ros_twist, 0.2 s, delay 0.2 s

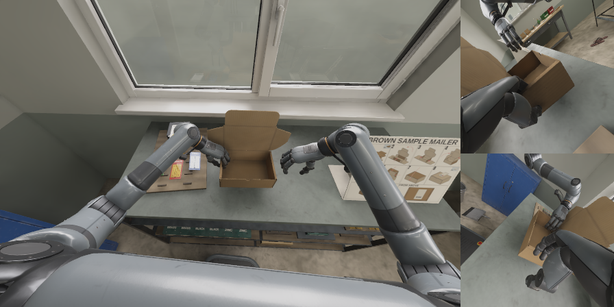R 463 -215 1031, 0 -1 -100, 10 99 -1, 44, tips 17 17 123, 26 77 125, 6 77 125, -15 77 121. L 518 96 948, 0 -10 -100, 1 99 -10, 3, tips 20 -50 118, 26 -70 125, 6 -69 124, -14 -67 121. Base. Head 5 52. Camera 125 7 1545, 61 5 -79, 9 -100 0

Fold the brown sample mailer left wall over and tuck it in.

right_twist: {linear: {x: 0.000, y: 0.000, z: 0.000}, angular: {x: 0.00, y: 0.00, z: 0.00}}
right_gripper: {position: 0.044}
right_thumb: {thumb_x: 0.000, thumb_y: 0.000, thumb_z: 0.000}
right_index: {index_x: 0.000, index_y: 0.000, index_z: 0.000}
right_middle: {middle_x: 0.000, middle_y: 0.000, middle_z: 0.000}
right_ring: {ring_x: 0.000, ring_y: 0.000, ring_z: 0.000}
left_twist: {linear: {x: -0.008, y: 0.009, z: -0.062}, angular: {x: 0.19, y: -0.02, z: -0.01}}
left_gripper: {position: 0.000}
left_thumb: {thumb_x: 0.000, thumb_y: 0.000, thumb_z: 0.000}
left_index: {index_x: 0.000, index_y: 0.000, index_z: 0.000}
left_middle: {middle_x: 0.000, middle_y: 0.000, middle_z: 0.000}
left_ring: {ring_x: 0.000, ring_y: 0.000, ring_z: 0.000}
cmd_vel: {linear: {x: 0.000, y: 0.000}, angular: {z: 0.00}}
head: {pan: 0.00, tilt: 0.00}
